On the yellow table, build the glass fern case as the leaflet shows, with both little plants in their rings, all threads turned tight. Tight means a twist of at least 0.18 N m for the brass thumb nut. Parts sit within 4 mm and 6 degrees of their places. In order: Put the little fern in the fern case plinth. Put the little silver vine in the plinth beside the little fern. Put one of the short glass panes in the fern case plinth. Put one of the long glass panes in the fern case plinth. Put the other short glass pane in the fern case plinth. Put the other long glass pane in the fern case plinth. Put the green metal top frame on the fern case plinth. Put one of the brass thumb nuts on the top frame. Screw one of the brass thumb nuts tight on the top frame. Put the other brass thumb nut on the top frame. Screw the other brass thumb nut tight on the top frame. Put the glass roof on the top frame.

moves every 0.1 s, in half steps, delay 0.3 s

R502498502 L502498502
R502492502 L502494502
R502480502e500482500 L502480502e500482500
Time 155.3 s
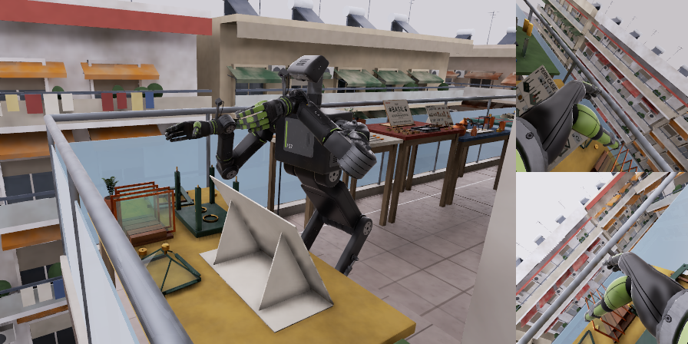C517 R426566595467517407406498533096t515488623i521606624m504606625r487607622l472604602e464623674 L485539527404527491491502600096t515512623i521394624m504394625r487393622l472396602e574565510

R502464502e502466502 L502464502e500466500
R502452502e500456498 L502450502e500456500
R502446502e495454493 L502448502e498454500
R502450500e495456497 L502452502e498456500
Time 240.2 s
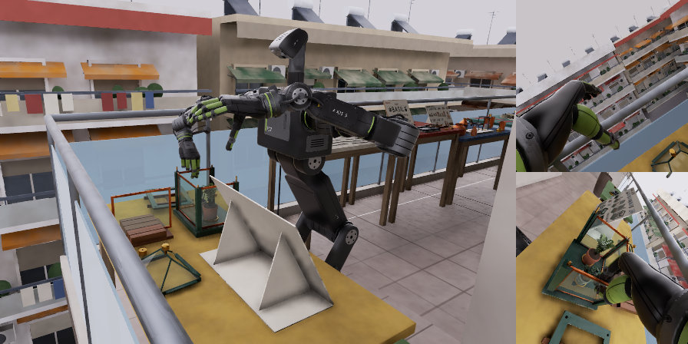C517 R437610601503600494542494410000t515538624i524548625m507551624r490543556l478542551e436553697 L472541467438579497574560530096t515512623i521394624m504394625r487393622l472396602e591543485

Rt500492500i501516501m499511501r500498503l501498502
Rt500492500i500519499m500509501r500497504l501497504
Rt500496500i499512498r500499505l500499504
Rt500501500i500504499m501502500r500499503l500499503
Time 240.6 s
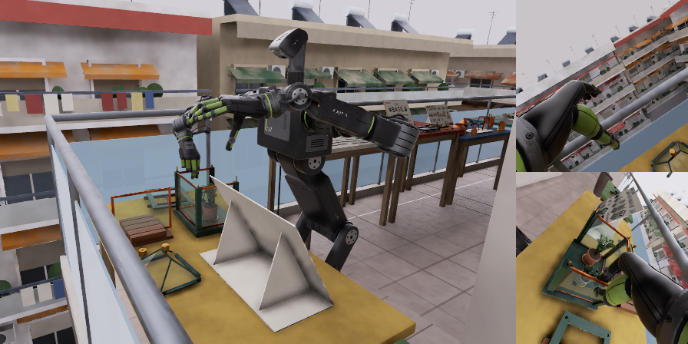C517 R437611601503600495542494410004t515533624i524550626m506555624r490543556l478542551e436553696 L472541467438579497574560530096t515512623i521394624m504394625r487393622l472396602e591543485

Rm501501500r500500502
R500494502r500500502l500500502
R500472502r500500502l500500502
R500444498r500500502e496476499
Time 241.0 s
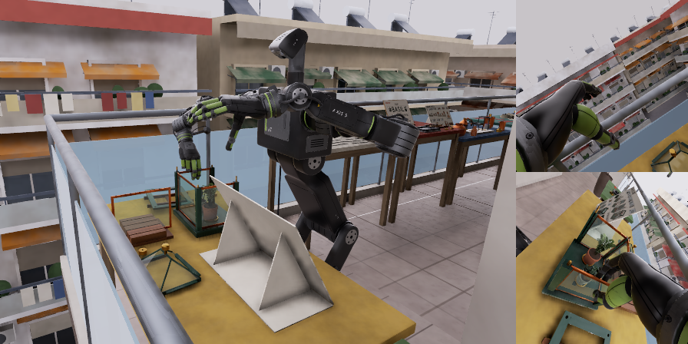C517 R437611601503600495542494410021t515528624i523565625m506562625r490541561l478540555e436553696 L472541467438579497574560530096t515512623i521394624m504394625r487393622l472396602e591543485

R493422485500498500500t500501500r500500502l501500502e487478486
R482414469502496500500r500500502e475488466
R467428443502494500500r500500502e459492435
R454446421502494502500l500500501
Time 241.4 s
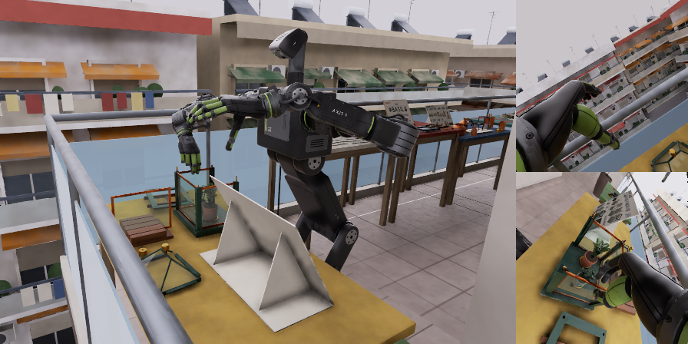C517 R436603600503600494542494410019t515530624i524564625m507563625r490541563l478539557e436550697 L472541467438579497574560530096t515512623i521394624m504394625r487393622l472396602e591543485

R448464412502494502500
R448476410502494502500
R448486410501496504500
R446494409501496504500e477492390
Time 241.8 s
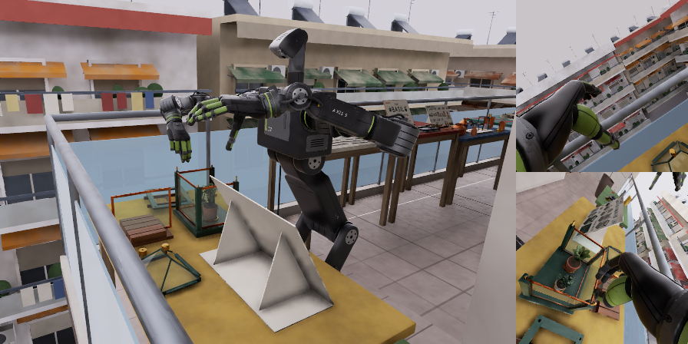C517 R428589586503600496546495411018t515530624i524564625m507563625r490541565l479540559e428548684 L472541467438579497574560530096t515512623i521394624m504394625r487393622l472396602e591543485

R446504411500494502500 Le498500498
R446510411501494504500
R446522413501496504500
R449536418501496504500
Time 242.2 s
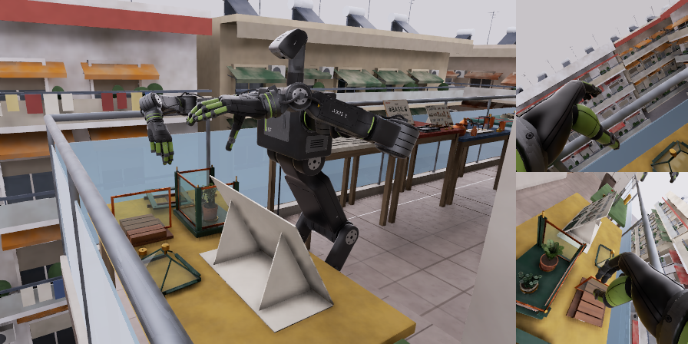C517 R415587566502600498550497413018t515530624i524564625m507563625r490541566l478539559e421548660 L472541467438579497574560530096t515512623i521394624m504394625r487393622l472396602e591543485

R462540440501496504500
R476536462501496504500
R489522484
hold
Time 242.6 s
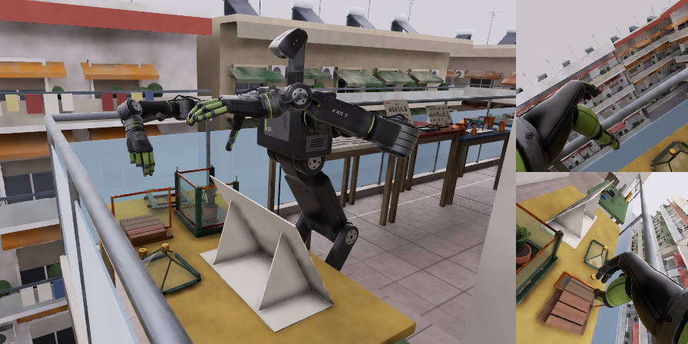C517 R405592549501600500553499415018t515530624i524564625m507563625r490541566l478539559e422548635 L472541466438579497574560530096t515512623i521394624m504394625r487393622l472396602e591543485

R499500506
hold
hold
hold
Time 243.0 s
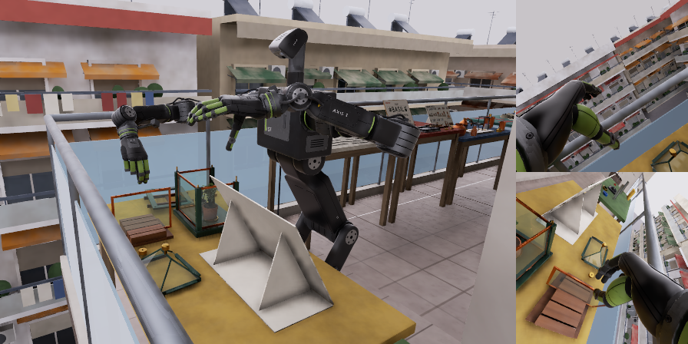C517 R402597543500600500554500416018t515530624i524564625m507563625r490541566l478539559e424550625 L472541466438579497574560530096t515512623i521394624m504394625r487393622l472396602e591543485

R500520498
R499542496
R500548498
R500542500
R500538502
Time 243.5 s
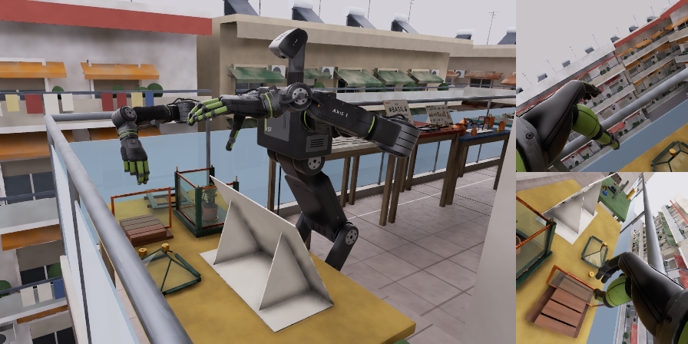C517 R402597543500600500554500416018t515530624i524564625m507563625r490541566l478539559e425551625 L472541466438579497574560530096t515512623i521394624m504394625r487393622l472396602e591543485

R501532504
R501518504
hold
hold
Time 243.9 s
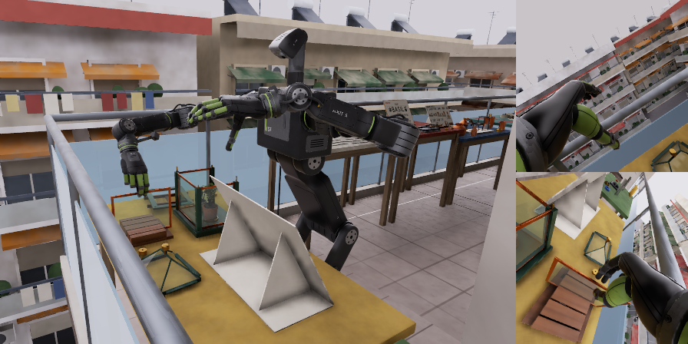C517 R401609542500600500554500416018t515530624i524564625m507563625r490541566l478539559e426556623 L472541466438579497574560530096t515512623i521394624m504394625r487393622l472396602e591543485

R503498504
hold
Rt500504500i500496500m500495500
hold
Ri500496500m500495500
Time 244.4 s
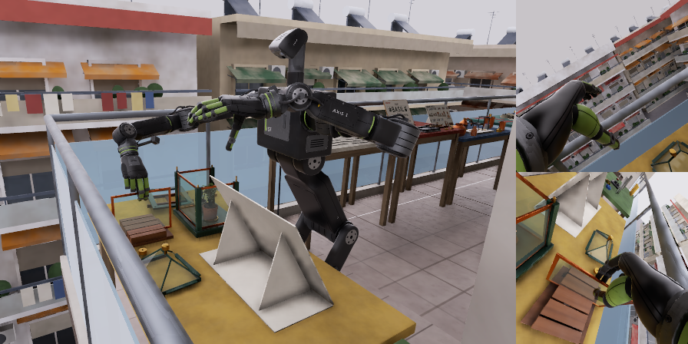C517 R401612542500600500554500416018t515530624i524564625m507563625r490541566l478539559e426557623 L472541467438579497574560530096t515512623i521394624m504394625r487393622l472396602e591543485

Rt500503500i500495500m500495500
Rt500503500m500495500
Rt500503500i500495500m500495500
Rt500503500i499495500m500495500
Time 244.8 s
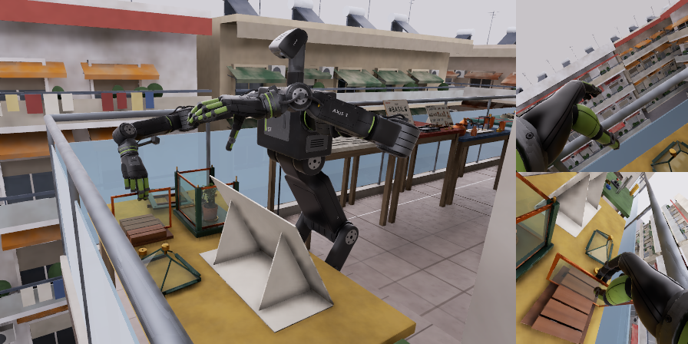C517 R401612542500600500554500416010t515534624i524560625m507558625r490541566l478539559e426558623 L472541466438579497574560530096t515512623i521394624m504394625r487393622l472396602e591543485

Rt500503500i500495500
Rt500501500i500499500m500499499
Rt502516494i498493497m499492495r500500499l500500499
Rt504532484i496486493m498485491r500500497l500500497
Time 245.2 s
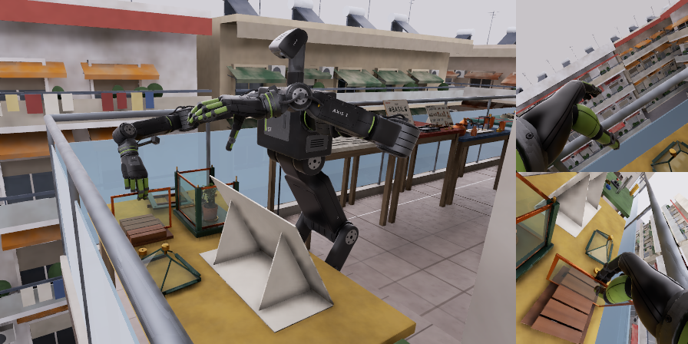C517 R401612542500600500554500416002t515537624i524555625m507553626r490541566l478539559e426558623 L472541466438579497574560530096t515512623i521394624m504394625r487393622l472396602e591543485

Rt506541475i495481489m497480487l501500497
Rt506539476r500500497
Rt506539476i495480489m497479486r500500497l501501498
Ri495480490l501501498
Rr500500497l500500498
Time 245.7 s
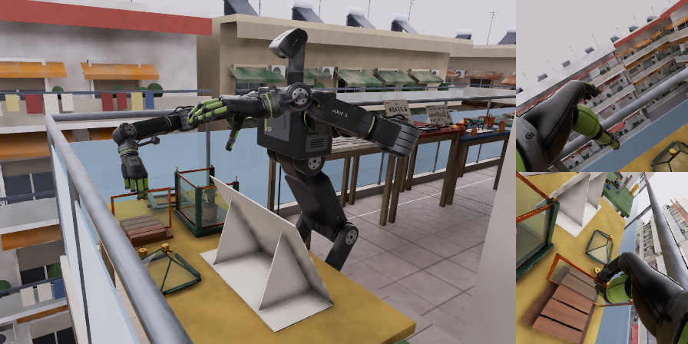C517 R401612542500600500554500416000t515540623i523552625m507552625r490541563l478540557e426558623 L472541466438579497574560530096t515512623i521394624m504394625r487393622l472396602e591543485

Rr500500497l500500498
hold
Rr499501498l500501498
R501496504
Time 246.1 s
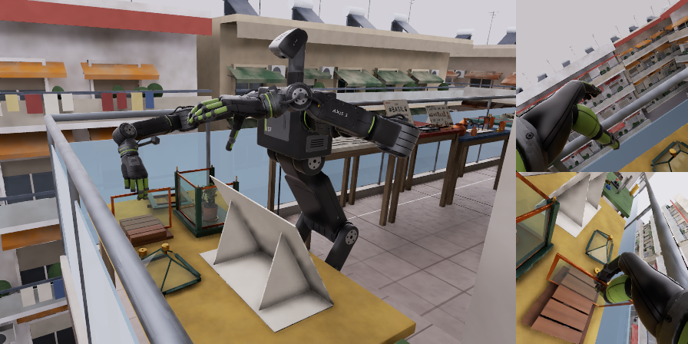C517 R401612542500600500554500416000t515540623i524552625m507552625r490541560l479540554e426558623 L472541466438579497574560530096t515512623i521394624m504394625r487393622l472396602e591543485

R501494504
Rr500501498l500501499
hold
hold
R503474504
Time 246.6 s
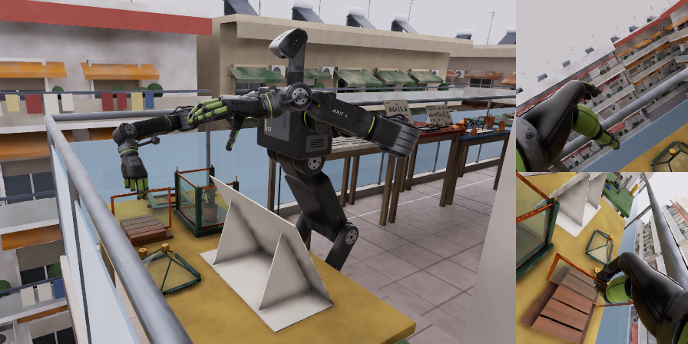C517 R401612542500600500554500416000t515540623i524552625m507552625r490541557l479541552e426558623 L472541466438579497574560530096t515512623i521394624m504394625r487393622l472396602e591543485

R503450504e494472501
R505424505500502500500e489456508
R507406507500506500500
R514398508500510500500
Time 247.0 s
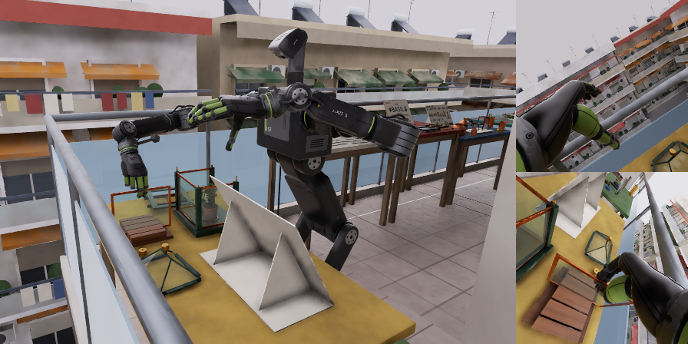C517 R401608542500600500554500416000t515540623i524552625m507552625r490542556l478542551e426557623 L472541466438579497574560530096t515512623i521394624m504394625r487393622l472396602e591543485

R520398510500514500500
R527398511500516498500
R529402515500518498500
R536404517500520500500e495450536
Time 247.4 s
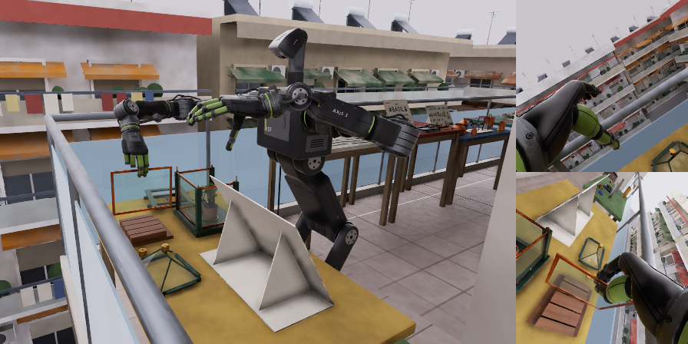C517 R403589543500600500549500413000t515540623i524552625m507552625r490542556l478542551e423547628 L472541466438579497574560530096t515512623i521394624m504394625r487393622l472396602e591543485

R545408520500522500500e497448539
R558418525500526500500e498454543 Le498498498
R567426532500528500500e499460549
R576438536498530498500e502460551
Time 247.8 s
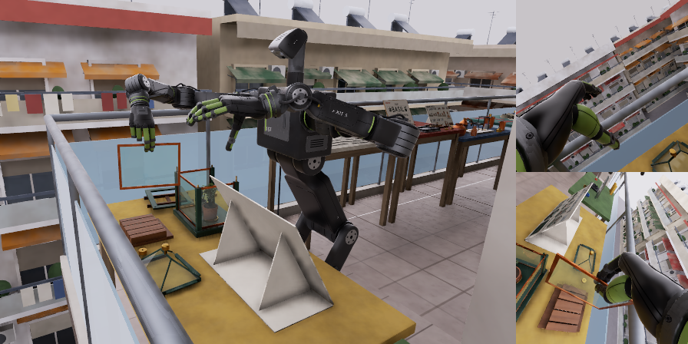C517 R410568546500600499536500407000t515540623i524552625m507552625r490542556l478542551e421537636 L472541466438579497574560530096t515512623i521394624m504394625r487393622l472396602e591543485

R583458541500532498500e504466552
R586476544500532498500e507468546
R588490546500534500500
R587502548502534500500
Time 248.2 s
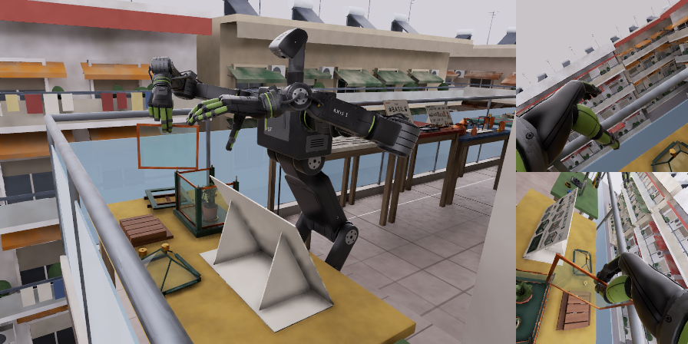C517 R424554551499600499518499402000t515540623i524552625m507552625r490542556l478542551e421528647 L472541467438579497574560530096t515512623i521394624m504394625r487393622l472396602e591542485

R585506549500534498500
R572504547500536498500
R557496544500534498500
R537490534500528500500
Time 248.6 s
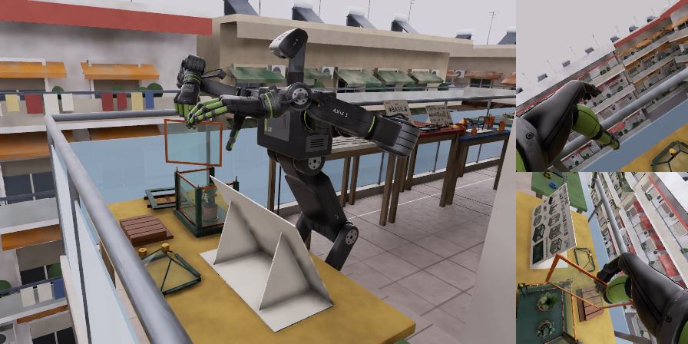C517 R445552562499600499490498401000t515540623i524552625m507552625r490542556l478542551e423521656 L472541467438579497574560530096t515512623i521394624m504394625r487393622l472396602e591542485

R519486523500520500500
R509488513
hold
hold
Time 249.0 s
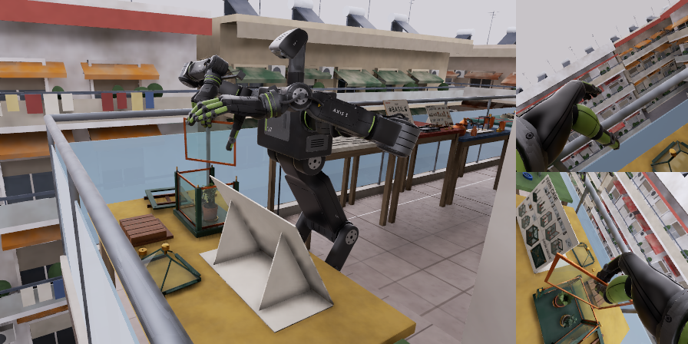C517 R456552569498600498467497406000t515540623i524552625m507552625r490542556l478542551e425515659 L472541467438579497574560530096t515512623i521394624m504394625r487393622l472396602e591542485

hold
R501498504
hold
hold
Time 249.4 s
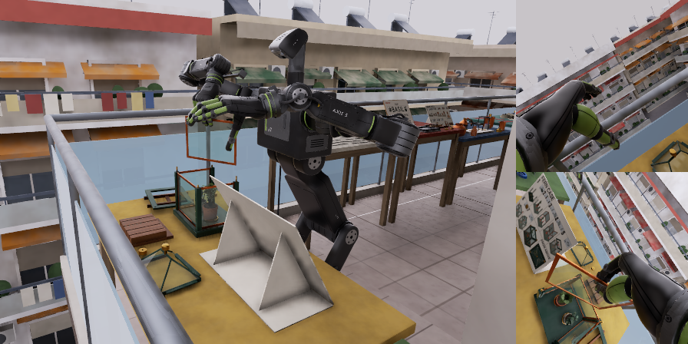C517 R456551570499600498465497406000t515540623i524552625m507552625r490542556l478542551e426514659 L472541466438579497574560530096t515512623i521394624m504394625r487393622l472396602e591542485

R501498504
hold
hold
hold
B496501497
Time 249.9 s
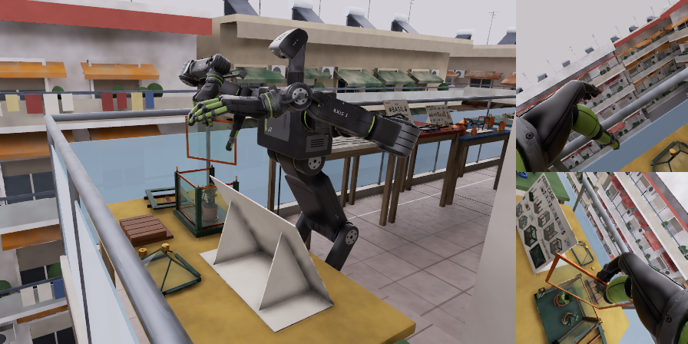C517 R456551570499600498465498406000t515540623i524552625m507552625r490542556l478542551e426514659 L472541467438579497574560530096t515512623i521394624m504394625r487393622l472396602e591542485

B486504488
R505496505500500500500 B472508475
B460512463
B450515455
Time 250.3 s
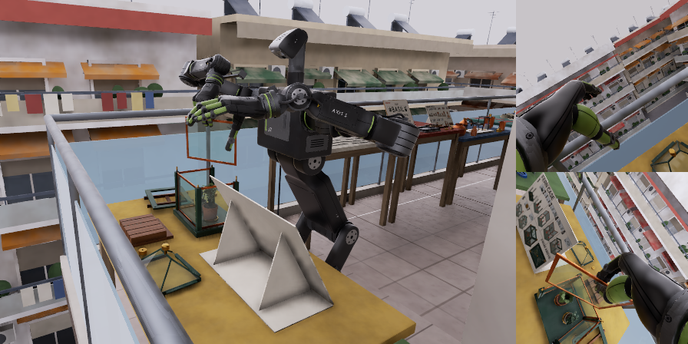C517 R456552570499600498465498406000t515540623i524552625m507552625r490542556l478542551e426514660 L471541467438579497574560530096t515512623i521394624m504394625r487393622l472396602e591542485

B446516452
B445516452
B451515456
B460512463
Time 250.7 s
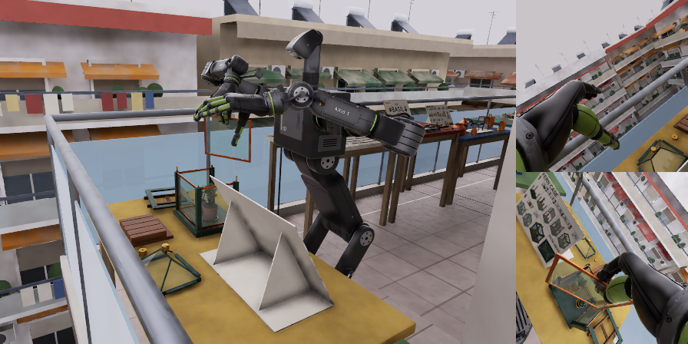C517 R470551584499600498456498410000t515540623i524552625m507552625r490542556l478542551e448513676 L474541480438579503577560522096t515512623i521394624m504394625r487393622l472396602e596542485

B472508474
B486504487
hold
hold
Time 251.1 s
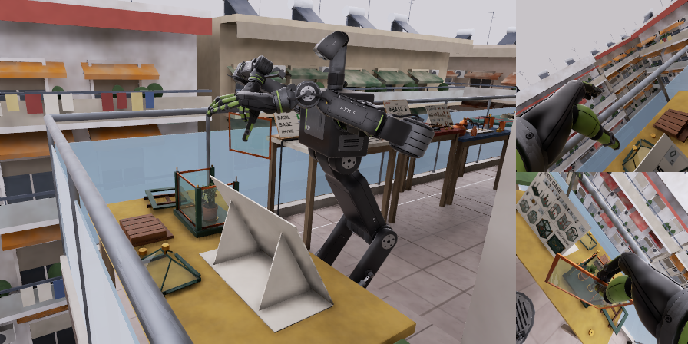C517 R491551600498600498443498418000t515540623i524552625m507552625r490542556l478542551e480514693 L480541496439578512579560511096t515512623i521394624m504394625r487393622l472396602e599542484

hold
hold
hold
hold
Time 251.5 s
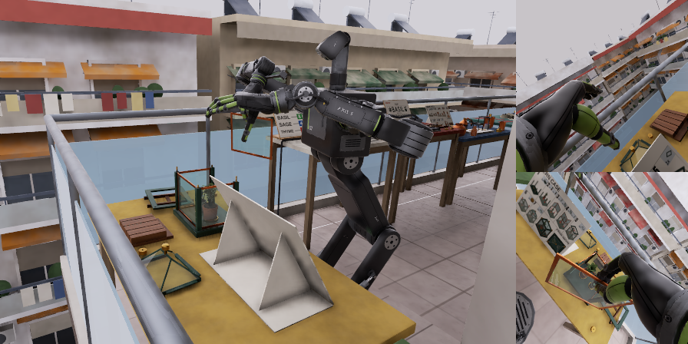C517 R491552601499600499442498418000t515540623i524552625m507552625r490542556l478542551e485514696 L479541497440579513580559510096t515512623i521394624m504394625r487393622l472396602e599543484

hold
hold
R483498495500510500500 L498498502
R465494486500518500500
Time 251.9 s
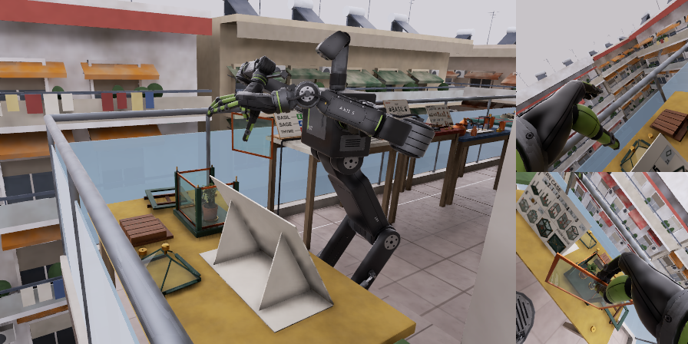C517 R492551601498600498442498418000t515540623i524552625m507552625r490542556l478542551e485514696 L480541497439578513579560510096t515512623i521394624m504394625r487393622l472396602e600542484

R442490475498526500500
R422492464498532500500
R413508462500534500500
R420524465500534500500e487502452
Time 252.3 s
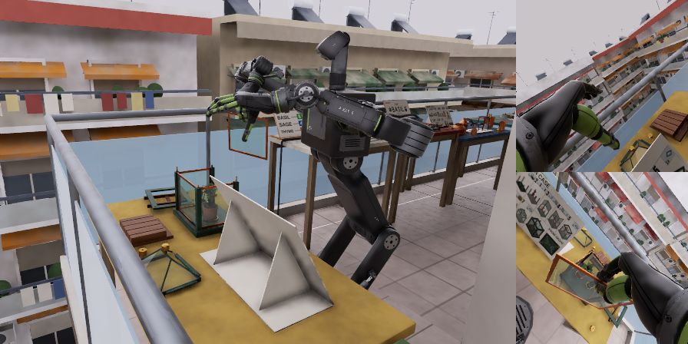C517 R486551599498600499435498424000t515540623i524552625m507552625r490542556l478542551e484513693 L479541497440579513580560510096t515512623i521394624m504394625r487393622l472396602e600542484

R442536477498528500500t505538477m497478486r500501500
R469538490498518502500
R489524498498510502500
R498506502
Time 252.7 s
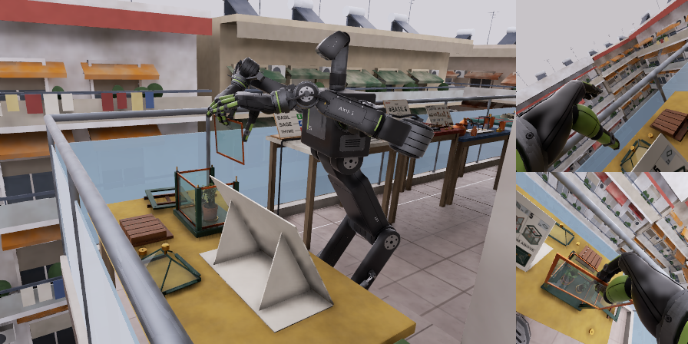C517 R468555590499600499418498443000t515540623i524552625m507552625r490542556l478542551e481513683 L480541497440579513580560510096t515512623i521394624m504394625r487393622l472396602e600542484

hold
hold
hold
hold
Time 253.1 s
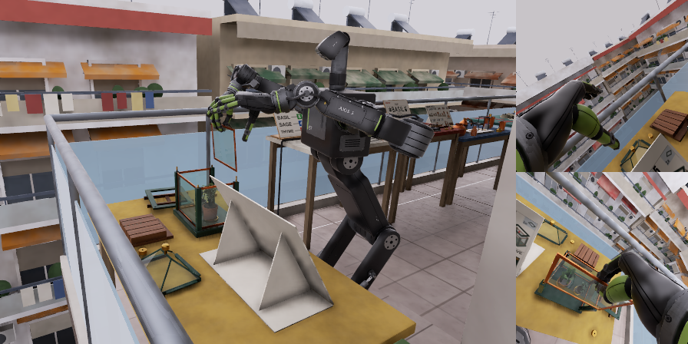C517 R465559589498600498415497448000t515540623i524552625m507551625r490543556l478542551e480516680 L480541497439579513580560510096t515512623i521394624m504394625r487393622l472396602e600542484

hold
R500496502
hold
hold
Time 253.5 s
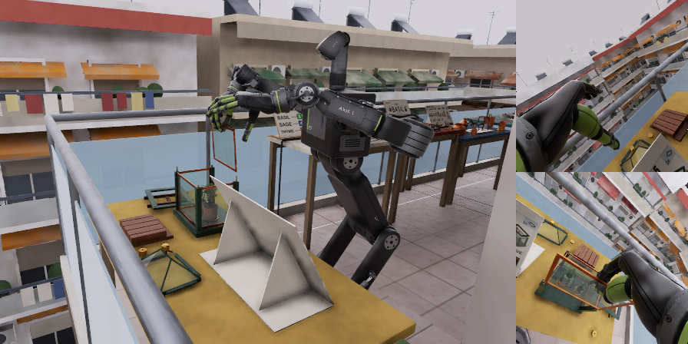C517 R465559589498600498415497448000t515540623i524552625m507551625r490543556l478542551e480516680 L480541497439579513580560510096t515512623i521394624m504394625r487393622l472396602e600542484

hold
R504508501502498502500
R506522501
R505530503502498502500
R503528504
